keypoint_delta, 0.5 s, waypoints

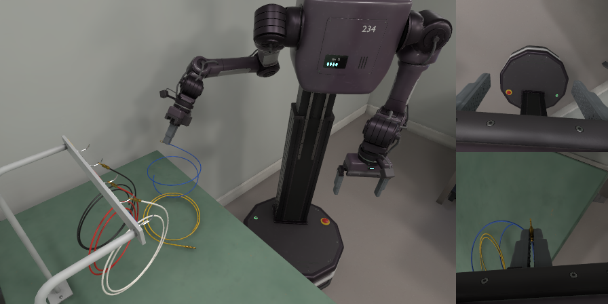R -203 629 872, -42 79 -45, 19 56 80, 5. L 390 621 628, 0 100 0, -100 0 5, 110. Camera 741, 1 61 79, 100 -2 0

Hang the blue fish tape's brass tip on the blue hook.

R511491340563471442564473427 L500500499
